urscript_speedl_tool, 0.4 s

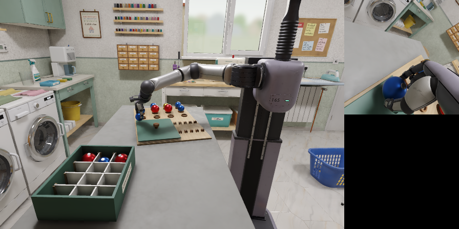R -177 367 998, 0 100 -1, -50 1 87, 28, tips 12 11 105, 13 66 105, 5 37 58, -8 34 52. Base. Camera 1315, 1 34 94, 100 -2 0

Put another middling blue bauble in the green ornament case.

speedl(in_tool([0.101, -0.148, 0.003, 0.02, 0.01, -0.68]), a=5)
rq_move(215)
set_thumb([0.000, 0.000, 0.000])
set_index([0.000, 0.000, 0.000])
set_middle([0.000, 0.000, 0.000])
set_ring([0.000, 0.000, 0.000])
set_base([0.000, 0.000, 0.000])
